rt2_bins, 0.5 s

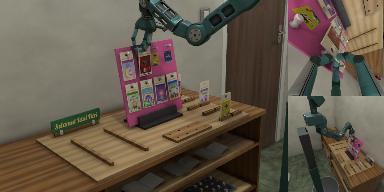R 624 143 372, 22 20 -95, -43 90 9, 2, tips 0 -9 152, 9 5 149, -8 5 152. Base. Camera -566 1298 676, 68 -67 -30, -71 -70 -4

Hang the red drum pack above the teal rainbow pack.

0 138 127 124 129 134 128 255 128 128 128 128 128 128 128 128 128 128 128 128
